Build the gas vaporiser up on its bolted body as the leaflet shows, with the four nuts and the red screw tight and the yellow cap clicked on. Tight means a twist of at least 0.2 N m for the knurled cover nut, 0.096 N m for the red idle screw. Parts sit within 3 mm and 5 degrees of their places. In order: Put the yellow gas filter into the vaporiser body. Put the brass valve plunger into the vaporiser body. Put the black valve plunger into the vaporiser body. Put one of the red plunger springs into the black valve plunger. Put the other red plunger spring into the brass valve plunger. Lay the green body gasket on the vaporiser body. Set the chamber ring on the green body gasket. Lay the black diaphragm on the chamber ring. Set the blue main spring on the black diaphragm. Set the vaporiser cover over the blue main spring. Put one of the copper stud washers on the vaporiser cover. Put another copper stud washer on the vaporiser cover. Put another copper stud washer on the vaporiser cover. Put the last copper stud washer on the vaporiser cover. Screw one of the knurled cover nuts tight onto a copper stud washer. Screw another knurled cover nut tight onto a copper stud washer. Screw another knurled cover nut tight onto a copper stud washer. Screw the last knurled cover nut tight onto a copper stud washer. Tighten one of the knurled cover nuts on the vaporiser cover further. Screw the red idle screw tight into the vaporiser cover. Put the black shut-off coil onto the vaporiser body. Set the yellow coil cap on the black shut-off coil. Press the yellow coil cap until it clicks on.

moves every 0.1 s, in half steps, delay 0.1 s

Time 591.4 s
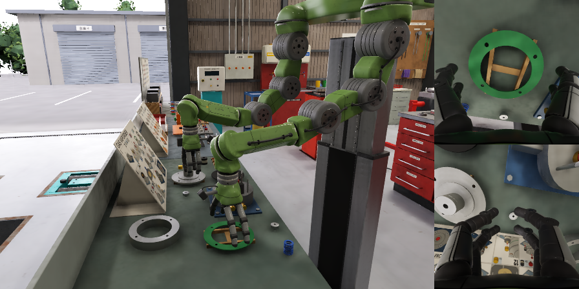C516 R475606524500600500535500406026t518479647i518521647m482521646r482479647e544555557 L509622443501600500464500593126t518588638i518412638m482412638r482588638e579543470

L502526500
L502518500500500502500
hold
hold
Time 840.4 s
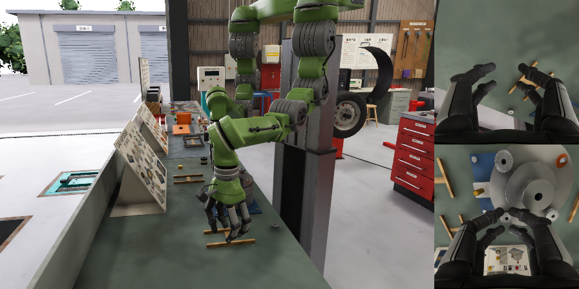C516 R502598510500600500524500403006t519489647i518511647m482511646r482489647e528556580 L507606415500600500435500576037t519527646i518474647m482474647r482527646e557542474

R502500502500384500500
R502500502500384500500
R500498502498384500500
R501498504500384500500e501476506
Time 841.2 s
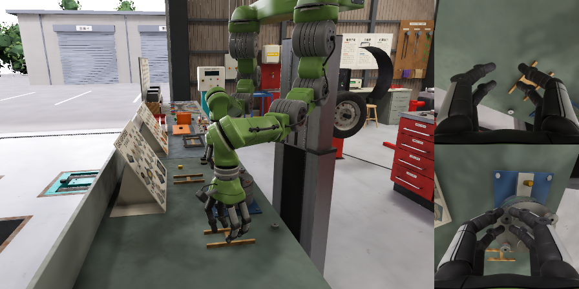C516 R502598510500600501595500532006t519489647i518511647m482511646r482489647e529548581 L507606415500600500435500576037t519527646i518474647m482474647r482527646e557542474

R500498502500384500500
R503500504500384500500
R503500504500384500500
R501500504500384500500
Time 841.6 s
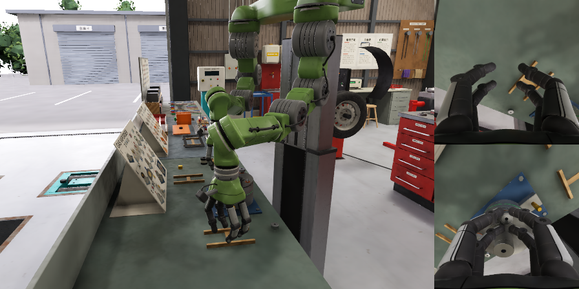C516 R502598510500600501540499592006t519489647i518511647m482511646r482489647e529545582 L507606415500600500435500576037t519527646i518474647m482474647r482527646e557542474

R500498502498384500500
R500498502498382500500e500498502
R500498502500384500500
R500500502500384500500e500502498
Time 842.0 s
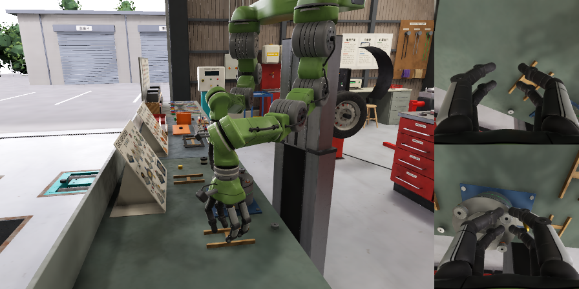C516 R502598510499600500460500591006t519489647i518511647m482511646r482489647e529542582 L507606415500600500435500576037t519527646i518474647m482474647r482527646e557542474

R500502502500384500500
R503510504500384500500e500500502
R503512504500384500500e500506500 Le500498498
R501516504500382500500e500504500
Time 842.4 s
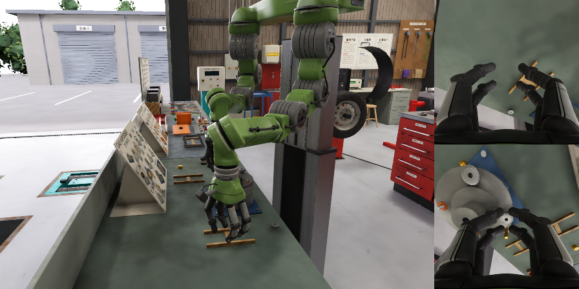C516 R502599511499600500405499532006t519489647i518511647m482511646r482489647e530542583 L507606415500600500435500576037t519527646i518474647m482474647r482527646e557543474

R500510502500412500500e500498500
R500504502500458498500
hold
hold
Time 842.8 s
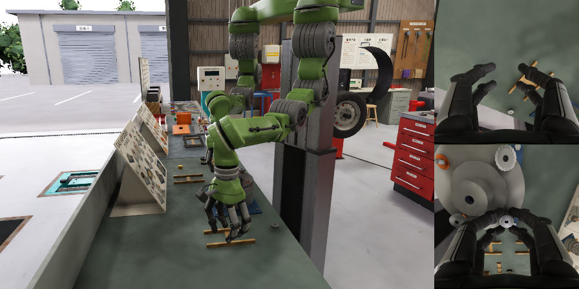C516 R502601510500600500402500483007t519489647i518511647m482511646r482489647e530542583 L507606415500600500435500576037t519527646i518474647m482474647r482527646e557542474

Rt500501500i500499500
Rt500505500i500494500m500495500r500505500
hold
Rt500505500i500494499m500495500r500505500
Rt500502499m500498499r500502499
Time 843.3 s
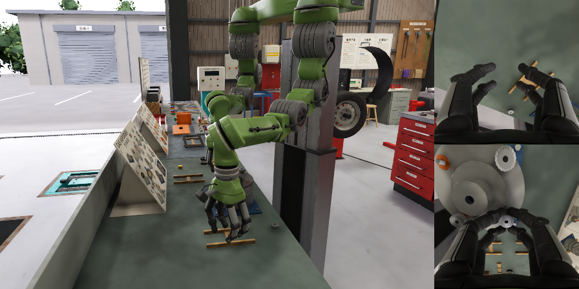C516 R502601510500600500401500483000t519492647i518508647m482508647r482492647e530542583 L507606415500600500435500576037t519527646i518474647m482474647r482527646e557542474

Rt500508497i500488495m500490496r500510496
Rt500511495i500483492m500485493r500515493
R502500502500528500500
R503500504500574502500
R501498504500606502500t500510495i500484492m500486493r500514493
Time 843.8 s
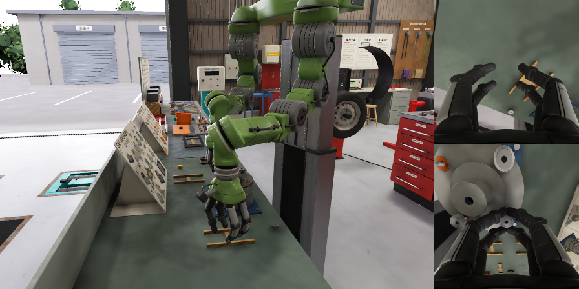C516 R502601510500600500401500490000t519494646i518505647m482506646r482494646e529542583 L507606415500600500435500576037t519527646i518474647m482474647r482527646e557542474

R501498504500616500500t499510495i500484492m500485493r500514493
R502498502498618500500t499512494i500483491m500483491r500516492
R502498502498620500500i500482490m500482491r500517491
R500498502500620500500m500482490
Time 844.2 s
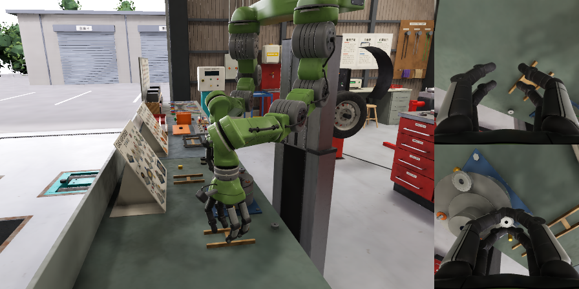C516 R502601510500600500422500563000t519495646i518502646m482504646r482497645e529546582 L507606415500600500435500576037t519527646i518474647m482474647r482527646e557542474

R501498504500618500500t500513494
R500498502500618500500t500513493
R500498502500618500500
R500498502500618500500
